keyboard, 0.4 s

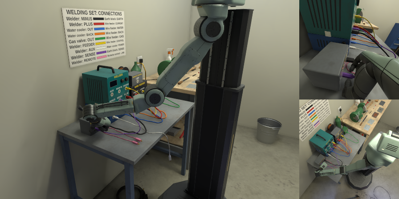R -327 648 1119, -37 89 27, 65 4 76, 17, tips 21 31 128, 23 81 130, 8 53 83, -13 48 75. Base. Camera 1480, 0 37 93, 100 0 0

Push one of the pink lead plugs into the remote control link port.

> d9 r20 s12 x4 thumb 0 1 0 middle 0 -1 4 ring 0 0 3
